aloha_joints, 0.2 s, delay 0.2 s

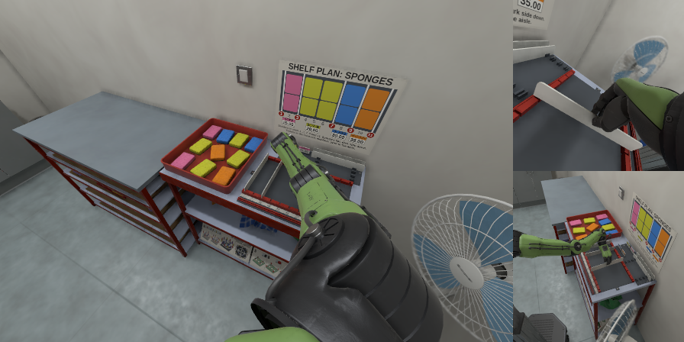R joints 31 45 37 -109 125, 306 -639 69, -17 -5 -98, -94 -29 18, 0, tips 14 40 124, 24 52 125, 6 53 126, -10 43 55. Torso joints 814. Base. Head -49 46. Camera 103 -61 716, 46 -52 -72, -75 -66 0
[0.545, 0.789, 0.642, -1.907, 2.173, 0.00, 0.014, 0.040, 0.124, 0.024, 0.052, 0.125, 0.006, 0.053, 0.126, -0.010, 0.043, 0.055, 0.814, 0.000, 0.000, 0.000, -0.851, 0.798]

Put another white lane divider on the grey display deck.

[0.608, 0.786, 0.517, -1.846, 2.192, 0.00, 0.015, 0.054, 0.118, 0.022, 0.047, 0.123, 0.006, 0.047, 0.123, -0.010, 0.042, 0.056, 0.814, 0.000, 0.000, 0.000, -0.850, 0.798]
